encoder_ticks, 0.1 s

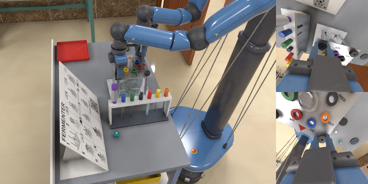R joints -20 11 99 0 -109 -22, 471 -75 197, 0 0 -100, 66 -75 0, 26. L joints -17 35 62 0 -98 22, 609 56 199, -1 1 -100, 9 -100 -1, 27. Torso joints 834. Base. Camera 779 895 959, -22 -66 -72, -97 24 7
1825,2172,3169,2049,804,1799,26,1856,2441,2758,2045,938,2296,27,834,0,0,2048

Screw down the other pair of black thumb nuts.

1826,2173,3167,2049,805,2105,0,1852,2451,2739,2047,949,1992,0,834,0,0,2048
